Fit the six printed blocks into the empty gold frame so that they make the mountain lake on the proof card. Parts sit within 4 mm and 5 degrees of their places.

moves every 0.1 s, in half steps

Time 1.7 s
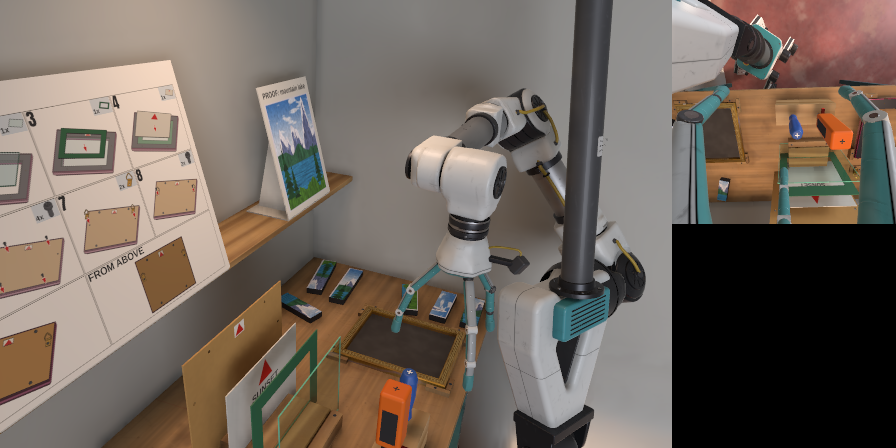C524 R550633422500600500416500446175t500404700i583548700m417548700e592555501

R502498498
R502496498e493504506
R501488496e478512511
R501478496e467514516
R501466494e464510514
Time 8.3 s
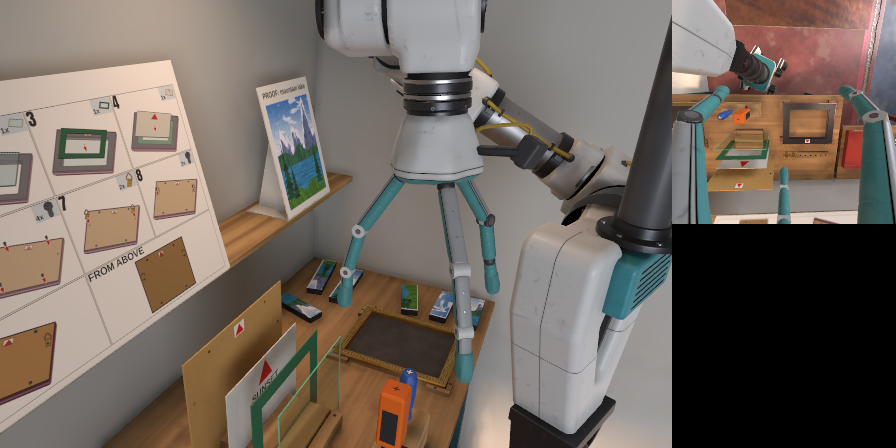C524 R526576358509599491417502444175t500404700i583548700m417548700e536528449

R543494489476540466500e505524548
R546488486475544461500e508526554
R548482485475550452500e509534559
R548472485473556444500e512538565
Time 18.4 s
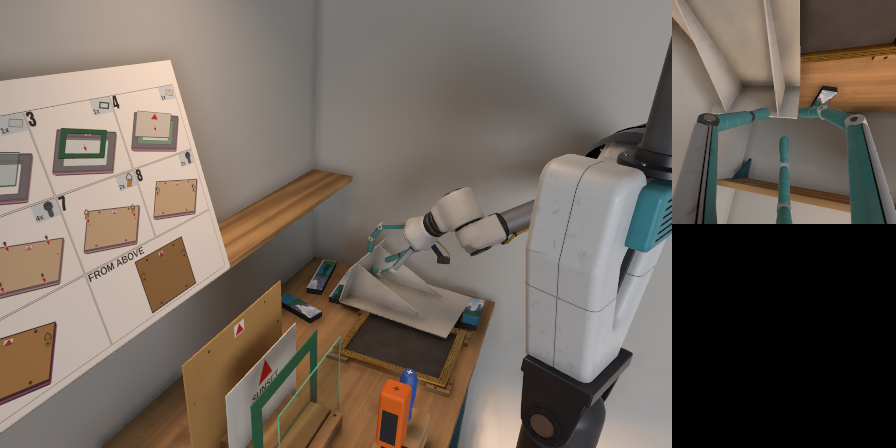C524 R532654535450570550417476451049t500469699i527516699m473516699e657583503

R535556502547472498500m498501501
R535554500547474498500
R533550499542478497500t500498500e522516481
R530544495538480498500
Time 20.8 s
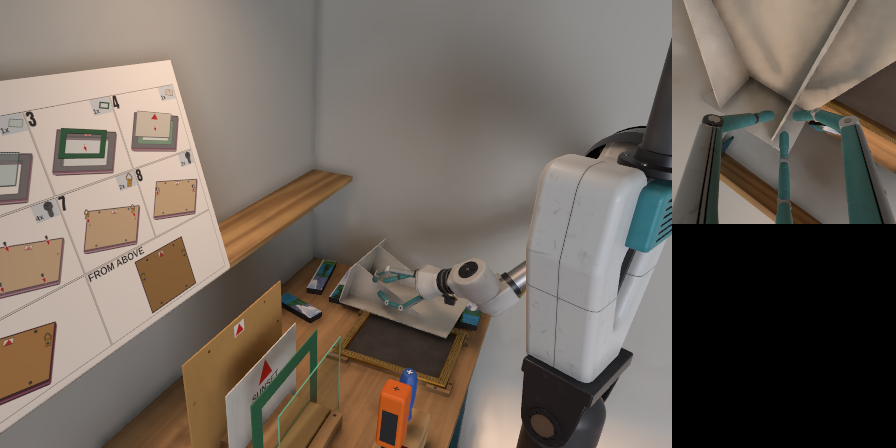C524 R535676541436543563433509426032t500476699i519511698m481511698e657596498

R465532516t500497501i504502501m496502501
R472524512i503502501m497502501
R483514508
hold
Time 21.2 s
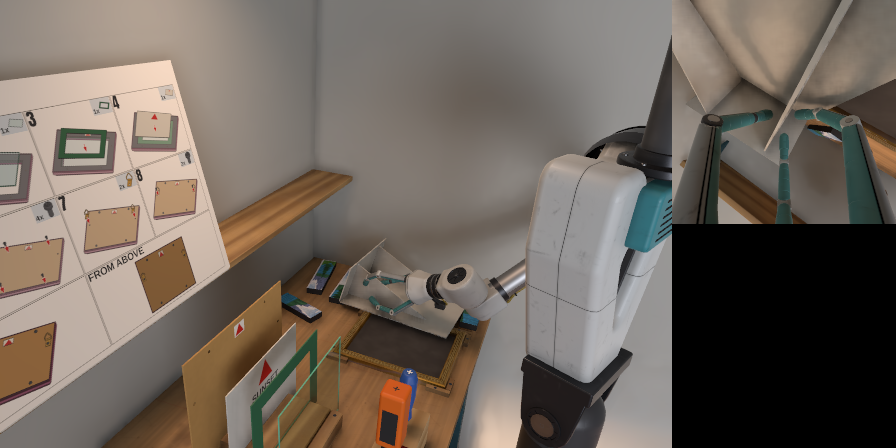C524 R530680543436543564433509426038t500474699i522512699m478513699e652600498

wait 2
Rt500502500i498499500m502498500
Rt500504500i496497500m504497500
Rt500504500
Rt500504500i496497500m504498500
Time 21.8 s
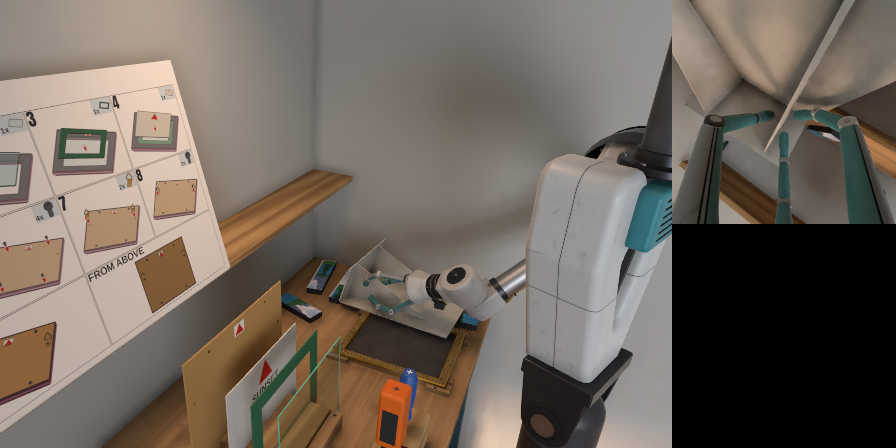C524 R530681543436544564433510426031t500478699i519510699m481510699e651601498

Rt500504500i496498500m504498500
Rt500504500i496498500m504498500
Rt500504500i496498500m504498500
Rt500504500i496498500m504498500
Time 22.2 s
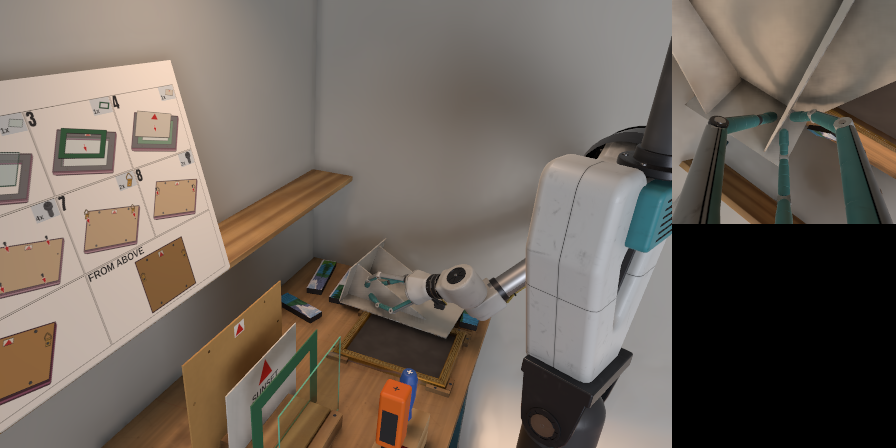C524 R530681543436544564433510426021t500482699i514508699m486508699e651601498

Rt500504500i496498500m504498500
Rt500504500i496498500m504498500
Rt500504500i496498500m504498500
Rt500504500i496498500m504498500
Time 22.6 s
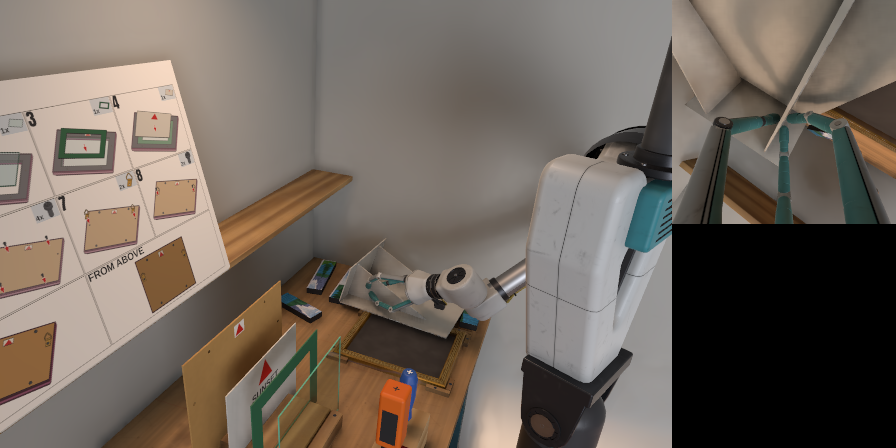C524 R530681543436544564433510426010t500488699i509505699m490506699e651601498

Rt500504500i496498500m504497500
Rt500504500i496497500m504497500
Rt500501500i495497500m504497500
Ri499499500m501499500
Rt500511496i486491493m514492493
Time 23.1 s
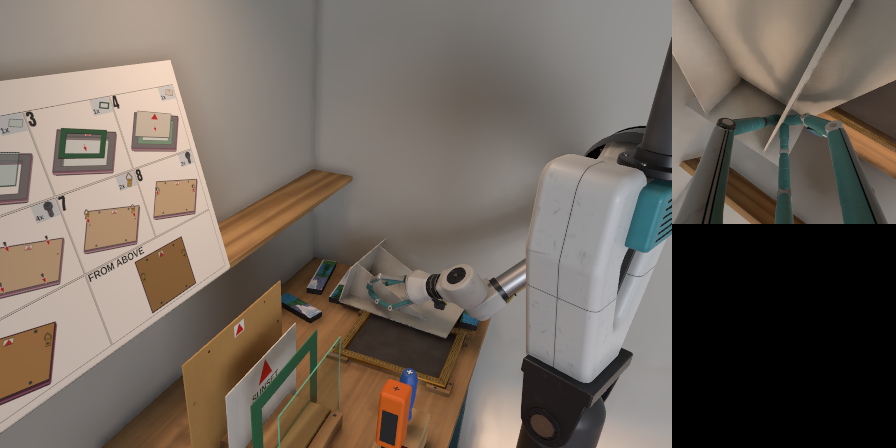C524 R530681543436544564433510426003t500490700i506504700m494504700e651601498

Rt500522491i474484485m527484485
Rt500530485i464479477m536479477
Rt500529486i465479478m534479479
Rm534479479
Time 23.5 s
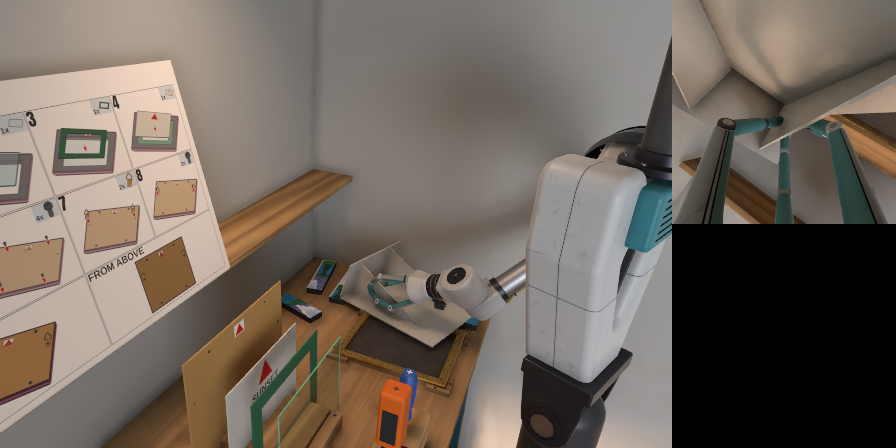C524 R530681543436544563433509426000t500493698i503504699m496503698e652600498

hold
hold
R499484496
R499474496
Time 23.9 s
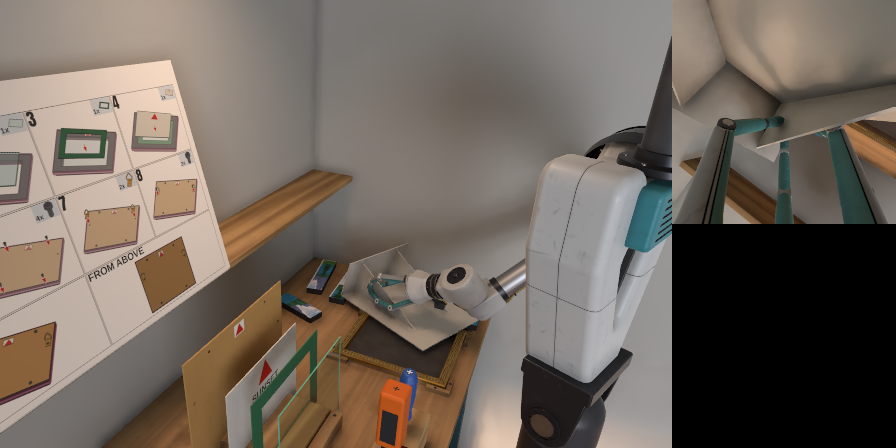C524 R530680543436544563433509426000t500494697i503504699m496503698e652600498

R499462494
R500460490e512476508
R501458485
R500460482m535480479
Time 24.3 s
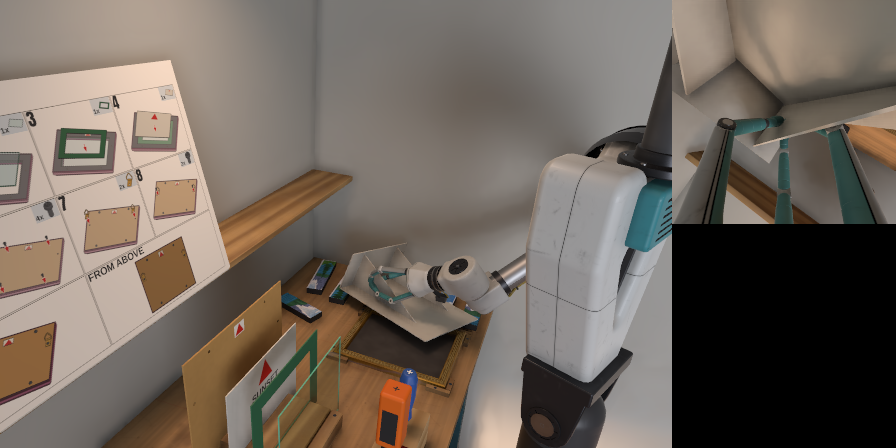C524 R530675542436544564433509426000t500494697i502504698m496502698e653597499

R499464478
R501468477
R500476484502500500500
R500486490
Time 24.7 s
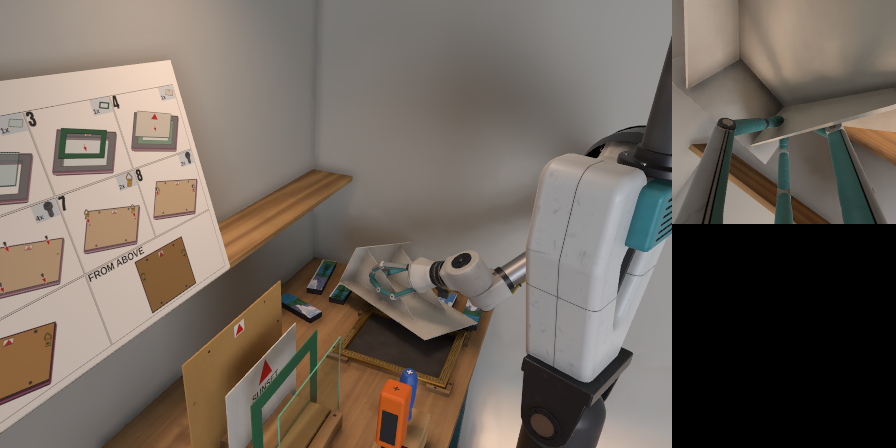C524 R530670539436543564433510426000t500494697i501505698m495502699e655595499

hold
hold
R499482496
R499466496
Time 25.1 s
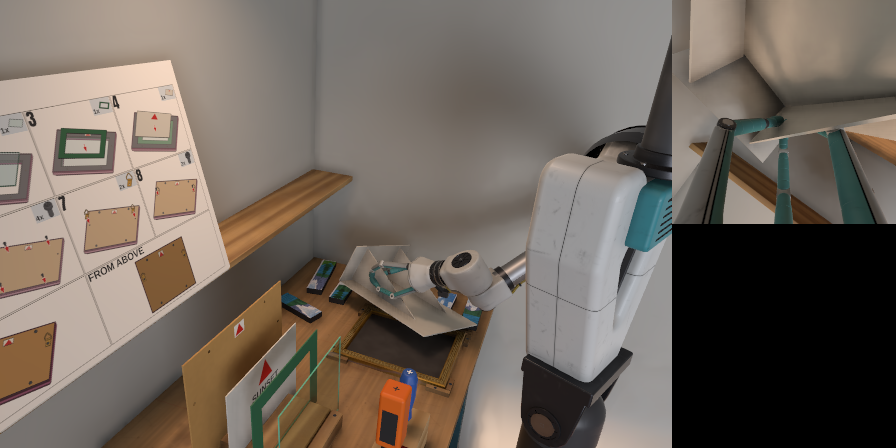C524 R530669539436543564433510426000t500494697i501505698m495502699e655595499

R499446496500500498500
R499438494
R499438488492500492500
R498444480486500485500i470477480
